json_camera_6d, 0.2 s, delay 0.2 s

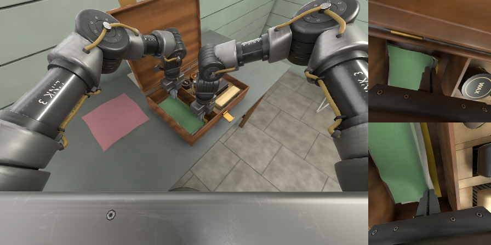R 78 -27 653, 0 54 84, 72 -58 38, 2. L -53 -141 727, 0 54 84, 72 -58 37, 2. Base. Head 0 57. Camera 583, 0 -54 -84
{"right": {"position": [0.078, -0.027, 0.653], "rotation": [-0.692, -0.608, 0.389, 0.722, -0.582, 0.375], "gripper": 0.002}, "left": {"position": [-0.053, -0.141, 0.727], "rotation": [-0.690, -0.610, 0.390, 0.724, -0.580, 0.373], "gripper": 0.002}, "base": [0.000, 0.000, 0.000], "head": [0.001, 0.999]}

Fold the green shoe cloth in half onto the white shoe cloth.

{"right": {"position": [0.081, -0.028, 0.656], "rotation": [-0.691, -0.609, 0.389, 0.722, -0.581, 0.374], "gripper": 0.000}, "left": {"position": [-0.049, -0.142, 0.731], "rotation": [-0.689, -0.611, 0.388, 0.724, -0.581, 0.372], "gripper": 0.001}, "base": [0.000, 0.000, -0.001], "head": [0.001, 0.998]}
